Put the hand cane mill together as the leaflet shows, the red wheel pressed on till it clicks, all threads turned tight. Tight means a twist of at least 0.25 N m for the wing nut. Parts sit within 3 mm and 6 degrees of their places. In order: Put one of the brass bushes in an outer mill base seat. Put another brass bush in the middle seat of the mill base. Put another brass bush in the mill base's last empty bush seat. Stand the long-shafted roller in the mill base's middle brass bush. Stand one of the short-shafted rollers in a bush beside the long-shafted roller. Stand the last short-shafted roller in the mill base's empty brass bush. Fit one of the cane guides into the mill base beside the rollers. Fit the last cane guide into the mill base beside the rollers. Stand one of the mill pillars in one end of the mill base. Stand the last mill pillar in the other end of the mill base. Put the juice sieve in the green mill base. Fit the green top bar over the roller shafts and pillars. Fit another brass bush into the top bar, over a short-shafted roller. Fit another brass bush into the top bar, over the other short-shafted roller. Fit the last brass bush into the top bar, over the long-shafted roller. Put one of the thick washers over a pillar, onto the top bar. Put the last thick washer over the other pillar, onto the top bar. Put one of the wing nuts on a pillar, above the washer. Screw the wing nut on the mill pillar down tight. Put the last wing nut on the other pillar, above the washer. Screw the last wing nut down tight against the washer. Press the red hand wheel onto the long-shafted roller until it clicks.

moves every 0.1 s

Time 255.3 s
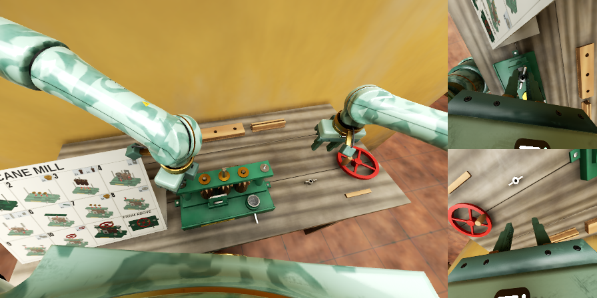C555 R581619337501599514400500507040e622554272 L468610303482598510532496595017e416522313

L501500501
L500499501
hold
L499499502
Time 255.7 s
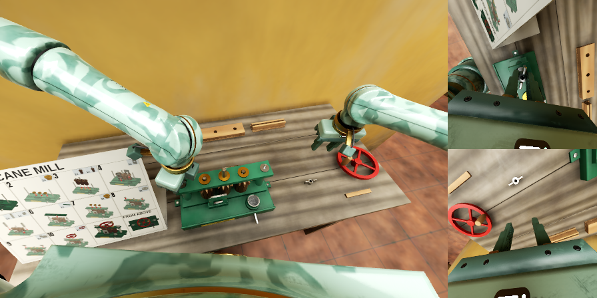C555 R581619337501599515400500507040e622553272 L468610303482598510532496595017e416523313

hold
hold
hold
L500501501
L500503500
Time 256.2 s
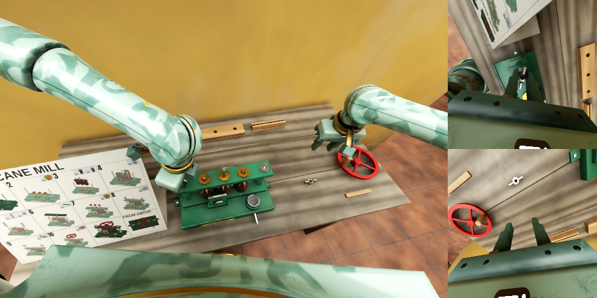C555 R581619337501599515400500507040e622554272 L468611303482598510532496595017e415523313

hold
hold
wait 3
L500502500
L500504500
